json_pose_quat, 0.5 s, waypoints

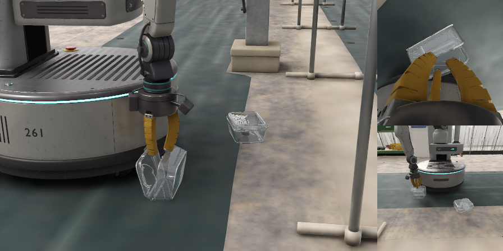R 279 -226 106, -2 2 -100, -25 -97 -2, 25. Camera 531 -1353 575, -15 93 -34, 99 15 -1
{"arm": {"position": [0.279, -0.226, 0.106], "rotation": [0.010, -0.992, 0.125, 0.012], "gripper": 0.025}}

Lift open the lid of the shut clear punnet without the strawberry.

{"arm": {"position": [0.279, -0.226, 0.107], "rotation": [0.009, -0.992, 0.128, 0.014], "gripper": 0.011}}
